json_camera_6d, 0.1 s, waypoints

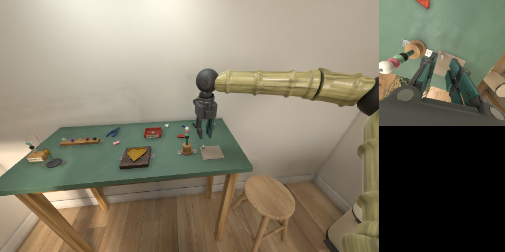R 68 29 653, 0 85 53, 98 -12 19, 29. Camera 468, 0 -85 -53
{"arm": {"position": [0.068, 0.029, 0.653], "rotation": [-0.222, -0.512, 0.830, 0.975, -0.119, 0.187], "gripper": 0.029}}

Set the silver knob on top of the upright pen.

{"arm": {"position": [0.068, 0.065, 0.675], "rotation": [-0.220, -0.515, 0.828, 0.975, -0.113, 0.189], "gripper": 0.029}}
